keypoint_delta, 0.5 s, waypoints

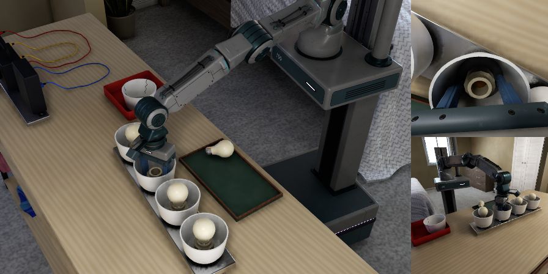R -143 1033 1033, -1 100 -1, -88 0 47, 60. Camera 1087, 0 65 76, 100 0 0

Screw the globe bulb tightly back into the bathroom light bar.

R500475501501500499501499499
